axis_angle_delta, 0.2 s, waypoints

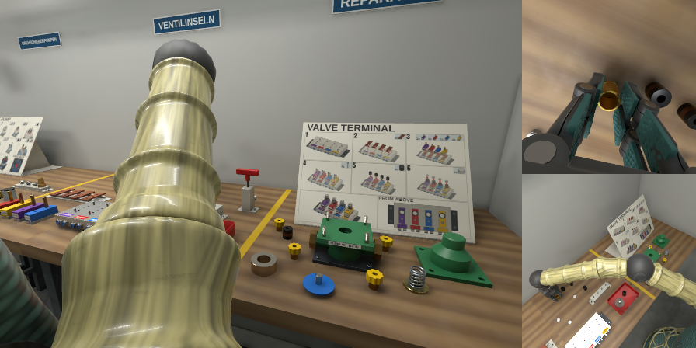R 926 99 41, -1 0 -100, -17 -98 0, 23. Base. Camera 3 -296 321, 96 8 -26, 8 -100 -1

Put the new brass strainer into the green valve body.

position: 0.0 0.0 0.0; gripper: 1.7
base: 0.0 0.0 0.0
